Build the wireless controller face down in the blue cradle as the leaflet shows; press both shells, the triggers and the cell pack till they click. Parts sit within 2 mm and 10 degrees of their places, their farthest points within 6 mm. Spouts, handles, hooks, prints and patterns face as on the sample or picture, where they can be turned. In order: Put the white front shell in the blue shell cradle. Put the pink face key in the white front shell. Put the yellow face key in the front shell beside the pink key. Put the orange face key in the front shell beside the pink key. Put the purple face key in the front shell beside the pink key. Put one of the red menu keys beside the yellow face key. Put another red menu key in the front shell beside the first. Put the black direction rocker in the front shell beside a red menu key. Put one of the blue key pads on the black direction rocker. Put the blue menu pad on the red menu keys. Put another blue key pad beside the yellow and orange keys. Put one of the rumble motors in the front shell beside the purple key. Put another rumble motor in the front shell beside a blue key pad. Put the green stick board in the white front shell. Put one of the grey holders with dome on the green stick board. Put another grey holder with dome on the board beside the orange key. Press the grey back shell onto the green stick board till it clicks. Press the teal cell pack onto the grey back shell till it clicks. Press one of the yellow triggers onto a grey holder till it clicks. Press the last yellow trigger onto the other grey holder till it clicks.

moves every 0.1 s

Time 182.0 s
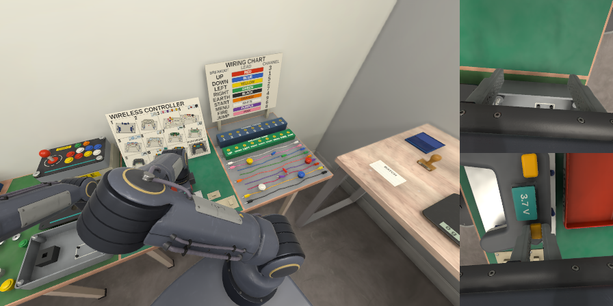C548 R456664337500600500462500593015e465557275 L397663309500600500538500407090e400551250

hold
hold
hold
R500499500
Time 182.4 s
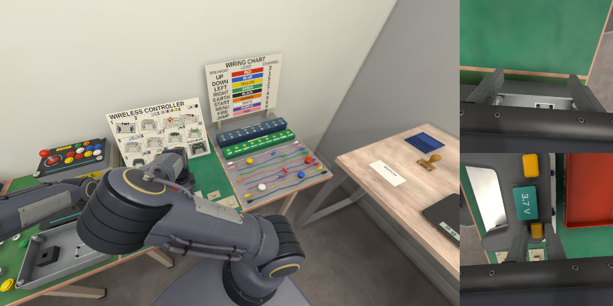C548 R456664337500600500462500593023e465557275 L397663309500600500538500407090e400551251

R501496500
R502491500
R508481498
R514471496500500500540
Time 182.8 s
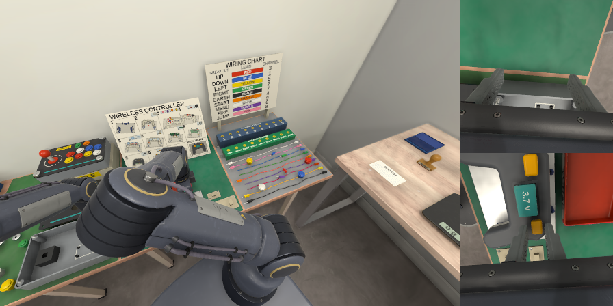C548 R457660337499600500462500593023e467555274 L397663309500600500538500407090e400551250

R524465493500500500540
R531463491500500500540
R536462490500500500540
R537464489500500499540
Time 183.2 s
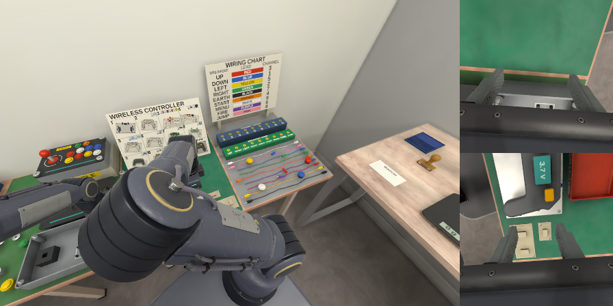C548 R468645333499600500462499593060e479546267 L397663309501600500538500407090e400551251

R537467489500500499530
R535470490
R526479493
R517487495
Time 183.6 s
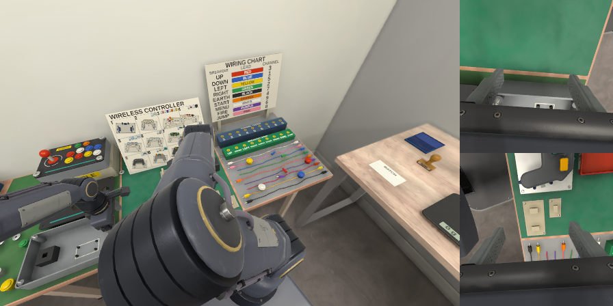C548 R481633330499600500462499593090e490540259 L396663309500600500538500407090e400552251

R508494497
R503497499
hold
hold
